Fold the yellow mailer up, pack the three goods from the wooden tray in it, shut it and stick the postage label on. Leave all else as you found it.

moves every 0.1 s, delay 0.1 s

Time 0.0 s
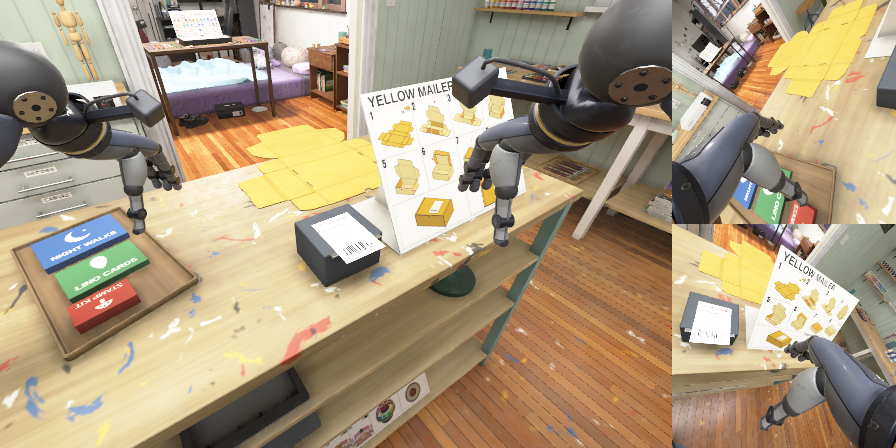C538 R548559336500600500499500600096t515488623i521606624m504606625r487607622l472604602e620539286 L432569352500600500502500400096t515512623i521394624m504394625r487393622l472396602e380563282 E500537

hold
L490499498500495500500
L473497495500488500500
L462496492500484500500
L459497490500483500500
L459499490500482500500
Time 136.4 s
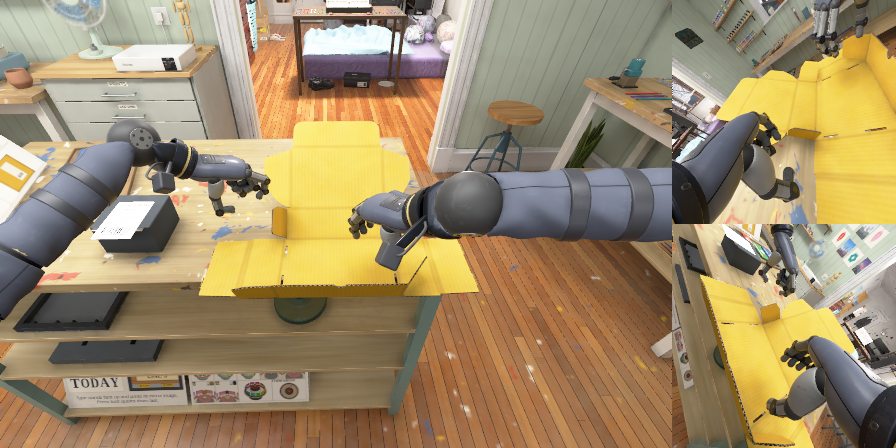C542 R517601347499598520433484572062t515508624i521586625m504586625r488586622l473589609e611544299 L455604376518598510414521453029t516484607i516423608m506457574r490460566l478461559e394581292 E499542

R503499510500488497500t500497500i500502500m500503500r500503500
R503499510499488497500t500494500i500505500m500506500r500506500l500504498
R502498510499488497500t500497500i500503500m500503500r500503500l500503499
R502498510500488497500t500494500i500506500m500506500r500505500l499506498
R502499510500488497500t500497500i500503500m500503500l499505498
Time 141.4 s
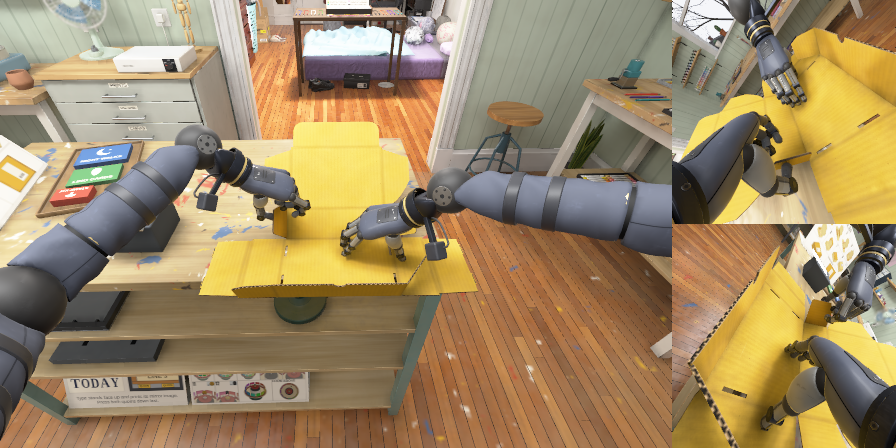C542 R520624364501598521401498514096t515488623i521607624m504606626r487607622l472601604e604557307 L473612377507598521401508492018t516477606i517430607m506457574r490459565l479461559e407582302 E499542

L506500501t501498500r500500501
Rm501504500 L506500501t501496500i501505500
Rm501503500 L507501501t500496500
L507501501t501496500i500502500
Rm501502500 L505502502
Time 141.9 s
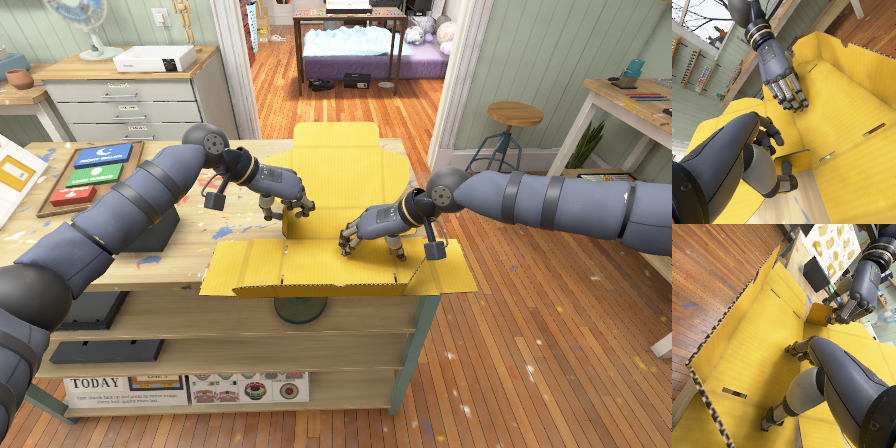C542 R520624364501598521401498514096t515487623i521606624m504609625r487607622l472601604e603557307 L477612377507598521401509492013t517474606i518435608m506457574r490460566l478461559e409582303 E499542

Rt506503501m501501500 Lt500498499i500502499
Ri500499500 Lt500496498i501506497m500500497r500500497l501500498
Rm501500501 Lt500492497i501510496
Rt506504502 Li501508497m500500497r500500497l501500497
Rt506505502i501500500m501500501 Lt500502502i499495503m500500502r500500502l500500502
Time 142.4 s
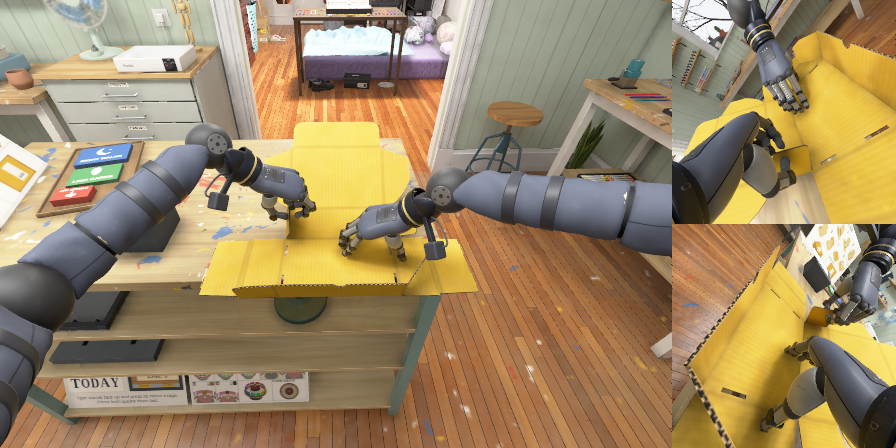C542 R520624364501598521401498514096t515486622i521605624m504609625r487607622l472601604e603557307 L478612377507598521401509492002t518467604i519443605m506457571r490460564l479461558e410582303 E499542

Rm501499501 Lr500500502l500500502
L500503503i499493503
Rt506505502i501501500 Lm500500502r500500501
Rm501498501 L500503503
Rt506506502 Lm500500502
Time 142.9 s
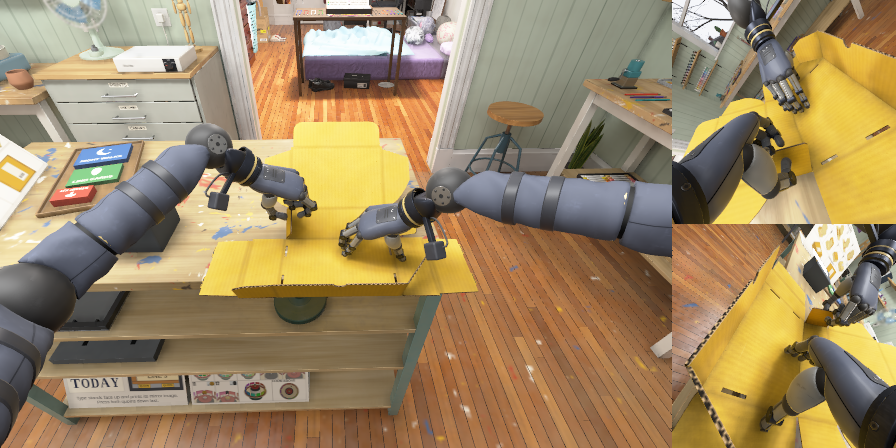C542 R520624364501598521401498514096t515487623i521606624m504609625r487607622l472602604e603557307 L478612377507598521401509492009t517470607i518436608m506457573r490460566l479461559e410582303 E499542

Rm501497501
L498503502500499501500t500499500i500501500
Rm501496501 L494503503500495503500
L492503503499493503500
Rm501495502 L495503502499496502500
hold
